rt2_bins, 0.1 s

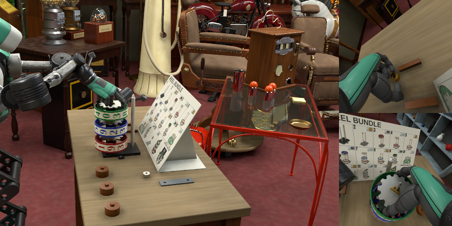R 524 -119 203, 20 30 -93, 85 -53 1, 86, tips 16 -4 125, 24 101 125, 6 92 125, -10 43 56, -22 42 51. L 597 126 0, 1 1 -100, 19 -98 -1, 19, tips 17 -22 106, 17 -69 107, 6 -44 74, -10 -40 66, -21 -39 59. Base. Camera 308 -1595 736, 28 89 -35, 96 -28 5

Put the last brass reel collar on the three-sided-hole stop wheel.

0 128 127 131 128 128 128 12 128 126 127 128 130 127 128 133 128 128 127 129 128 128 128 128 128 128 128 128 128 244 128 126 128 128 130 128 128 128 128 128 128 128 128 128 129 128 128 128
